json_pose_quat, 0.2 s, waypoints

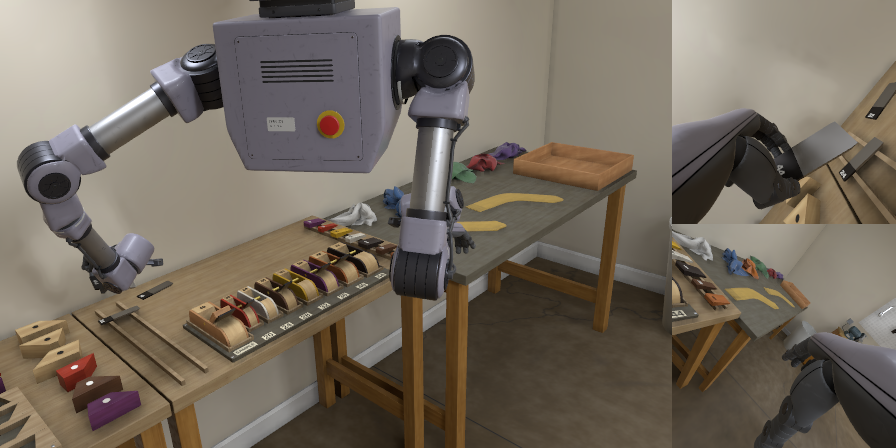R 330 -195 1021, 7 -13 -99, 94 -32 11, 96, tips 15 -12 123, 26 105 124, 5 106 125, -16 106 122, -40 102 103. L 91 637 1022, 0 53 -85, -56 -70 -44, 37, tips 14 -20 124, 23 -72 125, 5 -72 125, -12 -43 56, -28 -40 51. Base. Camera -1024 -339 1698, 88 27 -39, 27 -96 -6
{"right": {"position": [0.330, -0.195, 1.021], "rotation": [0.073, 0.813, 0.577, -0.007], "gripper": 0.096, "thumb": [0.015, -0.012, 0.123], "index": [0.026, 0.105, 0.124], "middle": [0.005, 0.106, 0.125], "ring": [-0.016, 0.106, 0.122], "little": [-0.040, 0.102, 0.103]}, "left": {"position": [0.091, 0.637, 1.022], "rotation": [0.266, -0.918, 0.281, 0.083], "gripper": 0.037, "thumb": [0.014, -0.020, 0.124], "index": [0.023, -0.072, 0.125], "middle": [0.005, -0.072, 0.125], "ring": [-0.012, -0.043, 0.056], "little": [-0.028, -0.040, 0.051]}, "base": [0.000, 0.000, 0.000]}

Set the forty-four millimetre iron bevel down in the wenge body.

{"right": {"position": [0.330, -0.196, 1.022]}, "left": {"rotation": [0.266, -0.918, 0.281, 0.082], "gripper": 0.022, "thumb": [0.022, -0.072, 0.097], "index": [0.021, -0.043, 0.115], "middle": [0.005, -0.045, 0.113]}, "base": [0.009, -0.011, 0.017]}
